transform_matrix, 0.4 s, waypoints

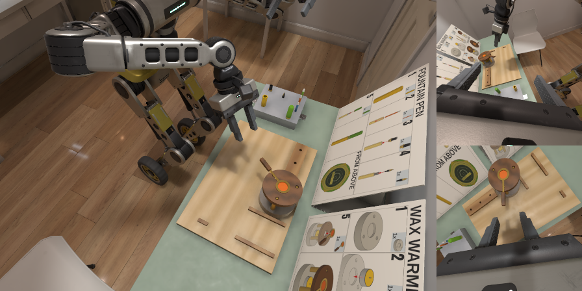R 526 -228 197, 49 -8 -87, -23 -97 -4, 42. L 429 122 321, 8 -91 -41, -89 12 -43, 110. Camera 715 -628 747, -33 48 -82, 81 58 2
right matrix: 0.842 -0.231 0.487 0.526 -0.221 -0.972 -0.079 -0.228 0.492 -0.041 -0.870 0.197; gripper: 0.042
left matrix: -0.443 -0.893 0.076 0.429 -0.400 0.121 -0.909 0.122 0.802 -0.433 -0.411 0.321; gripper: 0.110

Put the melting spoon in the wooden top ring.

done
